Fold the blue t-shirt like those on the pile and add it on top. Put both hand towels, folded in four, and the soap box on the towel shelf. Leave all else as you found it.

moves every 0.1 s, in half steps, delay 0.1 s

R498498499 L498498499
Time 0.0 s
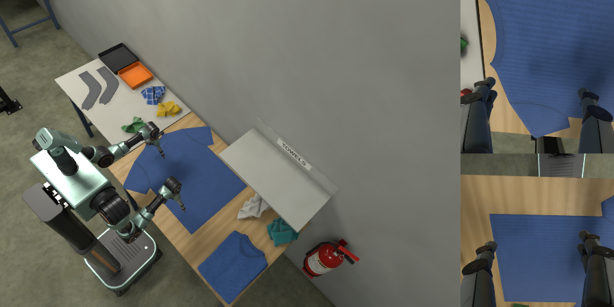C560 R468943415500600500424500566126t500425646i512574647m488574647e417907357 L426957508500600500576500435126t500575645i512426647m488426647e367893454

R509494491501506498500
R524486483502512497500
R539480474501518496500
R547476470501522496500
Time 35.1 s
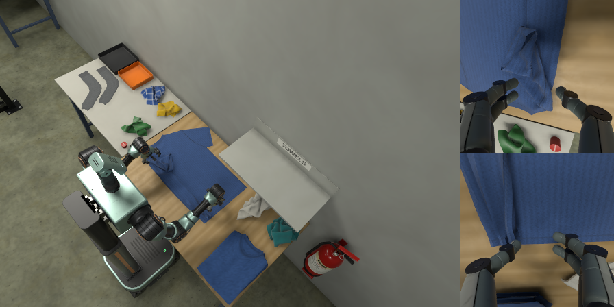C560 R528973422500600500571500571050t500466645i512533647m488533646e473937368 L424960493517597517431524431060t500539646i512462646m488461647e363942435

R473498476 B517500500
R473498476 B517500500
R472498475 B517500500
R473498476 B518500500
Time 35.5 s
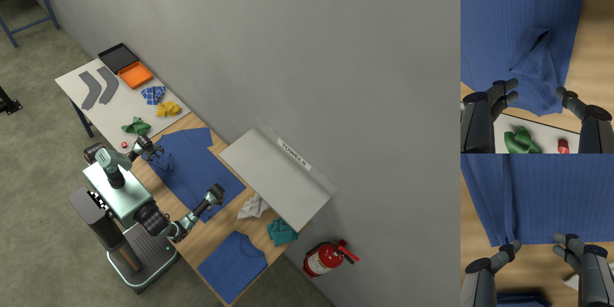C560 R528973422500600500571500571050t500466645i512533647m488533646e474939368 L429960498517597517431525431060t500539646i512462646m488461647e368942440

R476500478 B517500500
R476500475 B517500500
R476498475 B516500500
R475498477 B516500500
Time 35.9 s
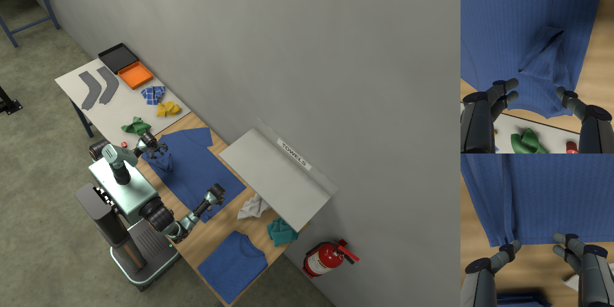C560 R528973422500600500571500571050t500466645i512533647m488533646e475941368 L434960504517597517431524431060t500539646i512462646m488461647e373942445

R475498477 B515499500
R478500479 B514500500
R481500482 B513500500
R480498480 B513500499
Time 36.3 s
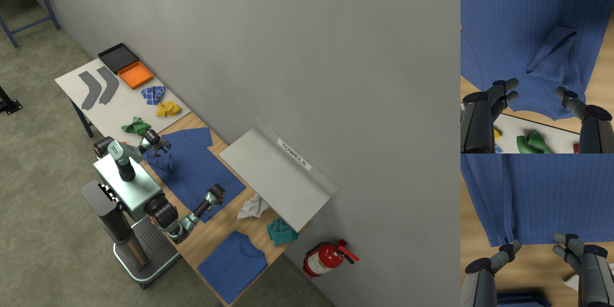C560 R528973422500600500571500571050t500466645i512533647m488533646e476941368 L438960508517597517431524431060t500539646i512462646m488461647e377942449

R482498484 B512500499
R486500485 B511500500
R485500487 B510500500
R487498488 B508500500
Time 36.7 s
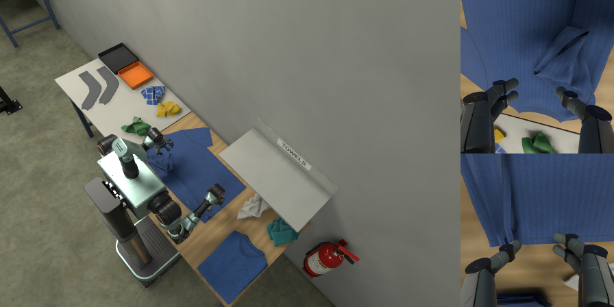C560 R528973422500600500571500571050t500466645i512533647m488533646e476942367 L442960511517597517431524431060t500539646i512462646m488461647e381942453

R488498489 B506500500
R490498490 B505500500
R493498493 B504500500
R495498496 B503500500
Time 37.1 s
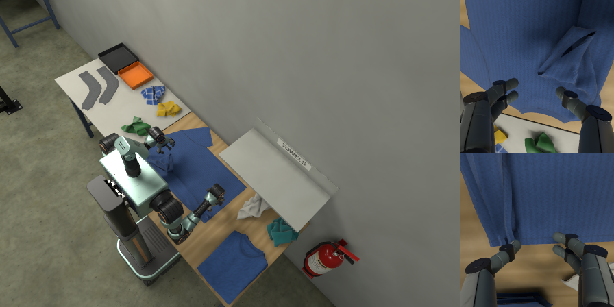C560 R528973422500600500571500571050t500466645i512533647m488533646e476942367 L444960513517597517431525432060t500539646i512462646m488461647e383942455

R497500498
hold
hold
hold
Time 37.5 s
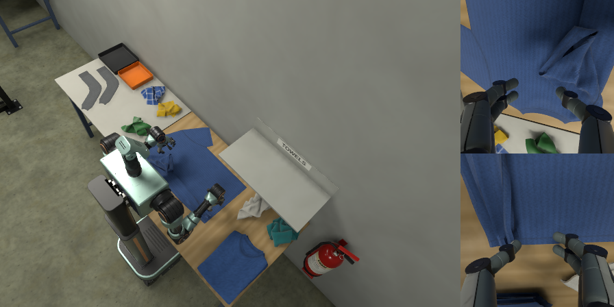C560 R528974422500600500571500571050t500466645i512533647m488533646e477942367 L444960514517597517431524432060t500539646i512462646m488461647e384942456

R490500493t500505500i500495500m500495500 L499500494499508502500t500495500i500505500m500508500
R483500490 L500500493498516506500m500511500
R478500486t500505500i500495500 L500502490498522506500t500495500i500505500m500505500
R476498485t500505500i500495500m500495500 L500504490498524506500t500495500i500505500m500505500
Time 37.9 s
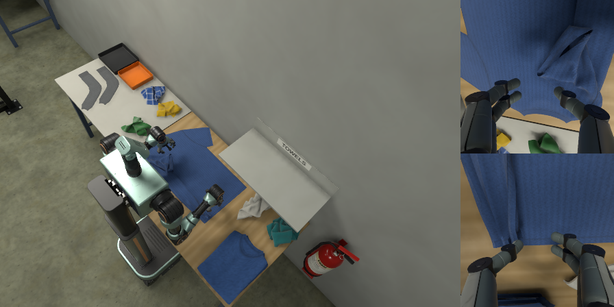C560 R526974420500600500571500571042t500470646i512529647m488529646e475942366 L444960513516598515426522437050t500535646i512466647m488469647e385942456

R473498486t500508498i500493499m500494499 L498508489499528509500t500495500i500505500
R473498486t500503500i500497500m500497500 L500512490497532510500t500499499i500501500m500502499
R473502486t500510497i500492498m500493498 L501516488496534512500t500491498i500507499m500508498
R476502485t500498501i500501500m500501501 L501522491496536512500t500498500i500502500m500501500
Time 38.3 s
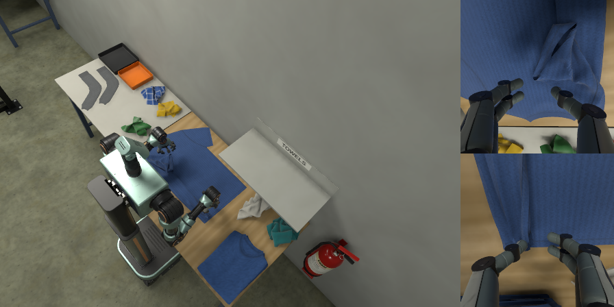C560 R521974417500600500571500571031t500476645i512524646m488524646e469942364 L444963510513599510413516454043t500531645i512470647m488471647e387942455

R479502485 L501526491497538510500t500493499i500505499m500505499
R481502489m500503501 L500528493497538510500t500502501i500499501m500497501
R484504491 L499526494496536512500i500499500
R490506493 L500524497496532509500
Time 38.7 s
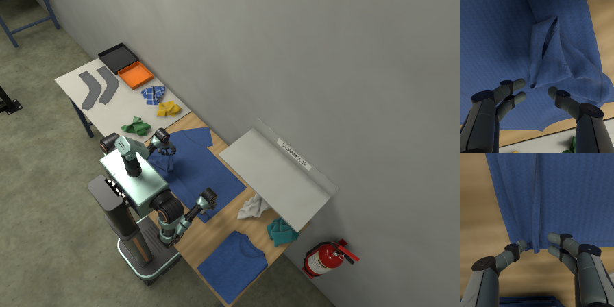C560 R516975415500600500571500571033t500474645i512524646m488525647e464941361 L445968509506600505402507479035t500526645i512473646m488474646e391942453

R495508494 L501526498497524508500t500502500
R496512495 L498528499496518505500
R495514496 L498528499496514505500
R497514498 L498528499498512503500
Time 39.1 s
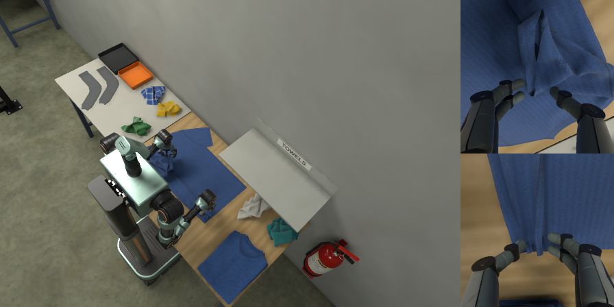C560 R516977414500600500571500571034t500474646i512525646m488525647e462941360 L445974508501600501400501496040t500529645i512472646m488472647e392942454

R498508499 L498516499
L498504499
hold
hold
R500508497 L501510498
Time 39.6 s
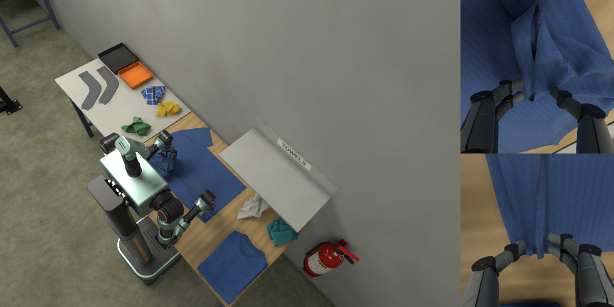C560 R515979414500600500571500571034t500474646i512525646m488525647e461941359 L445977509500600500400500500040t500529645i512472646m488472647e392942454

R502516497 L504520498
R504520498 L505524496
R504518498502500501500 L505520496
R501512498 L503512500500500500500
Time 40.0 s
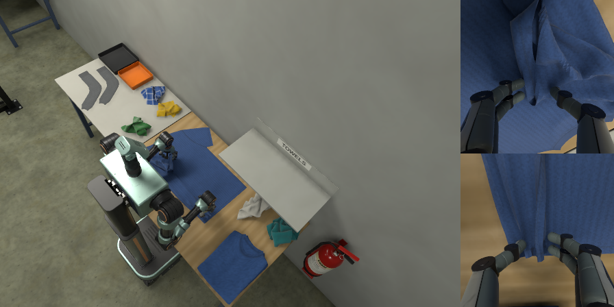C560 R516982413500600500571500571034t500474646i512525646m488525647e462941358 L446981508500600500400500500040t500529645i512472646m488472647e392942453

L500504500
hold
hold
hold
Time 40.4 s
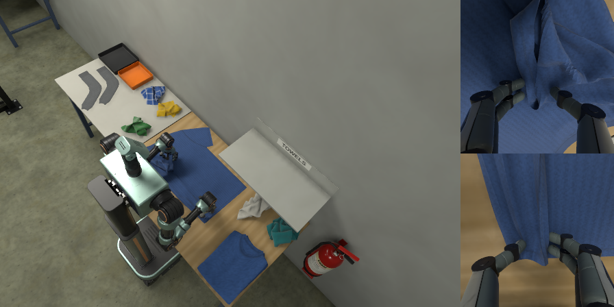C560 R516983413500600500571500571034t500474646i512525646m488525647e463941357 L446983508500600500400500500040t500529645i512472646m488472647e392942452

hold
Rt500501500 Lm500501499
Rt500511497i500492498m500492498 Lt500487496i500509498m500511497
Rt500521492i500485495m500484495 Lt500475491i500519495m500520494
Rt500525489i500480493m500480493 Lt500468486i500525491m500525491
Rt500521490i500482494m500482494 Lt500476489i500521493m500521493
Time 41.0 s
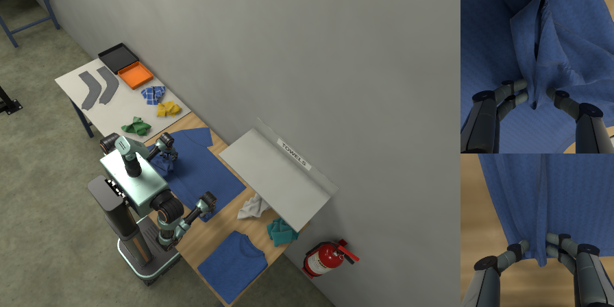C560 R516983413500600500571500571018t500483643i512518645m488518645e463941357 L446983508500600500400500500020t500518642i512479645m488481644e392942452

Rt500509497i500491498m500490498 Lt500490497i500511497m500511497
Rt500503501i500496500m500495500 Lt500497501i500506500m500506500
Rt500501502i500497501m500496500 Lt500502503i500501501m500501501
Rt500499502i500498501m500498500 Lt500511506i500494503m500493503
Rt500497503i500500501m500500501 Lt500517507i500489504m500488504
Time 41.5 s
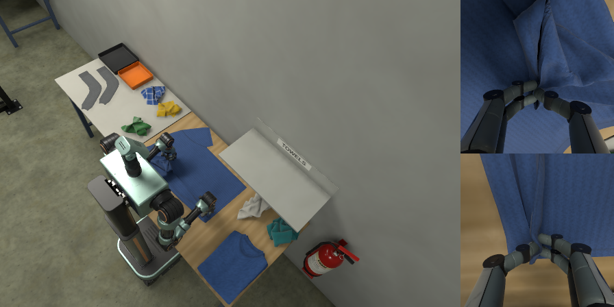C560 R516983413500600500571500571000t500495640i512509643m488509644e463941357 L446983508500600500400500500000t500504638i512492643m488492643e392942452

Rt500497503i500500501 Lt500516506m500488503
Rt500496503i500501501m500501501 Lt500509503i500493502m500493502
Ri500502501m500501501 L498498499t500500501i500500501m500500501
Rt500497501i500502501m500502501 Lt500490497i500507498m500508498
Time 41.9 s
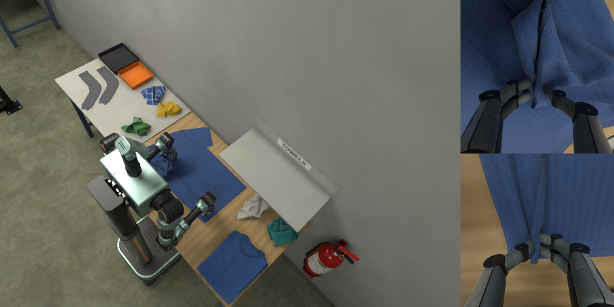C560 R516983413500600500571500571001t500492643i512509645m488509645e463941357 L446983508500600500400500500022t500520645i512482646m488481646e392942452

Rt500495501i500504501m500504501 Lt500481493i500514495m500515495
Rt500494501i500504501m500504501 Lt500478490i500517493m500518493
Rt500498501i500501501m500502501 Li500514495m500514495
Rt500508498i500494499m500494499 Lt500491496i500509497m500509497
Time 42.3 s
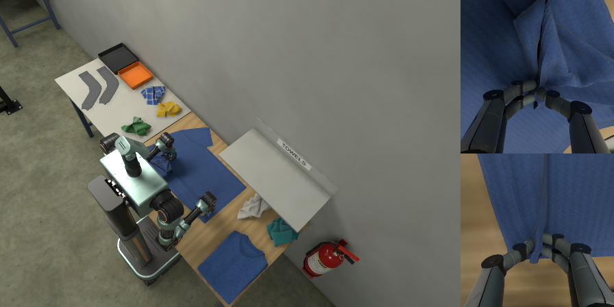C560 R516983413500600500571500571009t500487644i512513646m488513646e463941357 L446983508500600500400500500000t500506641i512492643m488492643e392942452

Rt500519492i500486494m500486494 Lt500495499i500505499m500505499
Rt500527485i500479490m500479490 Lt500498500i500502500m500502500
Rt500523485i500480490m500480490 Lt500495499i500505499m500505499
R498500499t500524485i500480490m500479490 L498500499t500485492i500514494m500514494
